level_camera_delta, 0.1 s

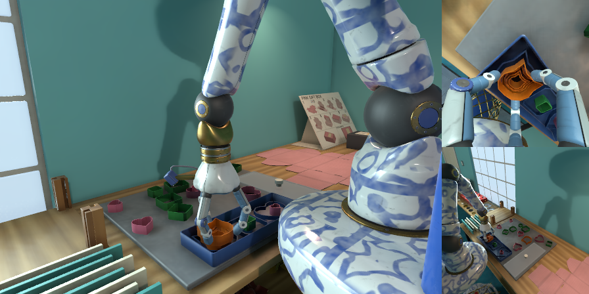R -14 300 538, 0 100 -1, 48 1 88, 59, tips 0 -37 146, 33 19 146, -32 19 146. Base. Camera 354, -1 23 97, 100 3 0

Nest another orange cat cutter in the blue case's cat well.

R500506500500501500485t500507498i490496498m510495498
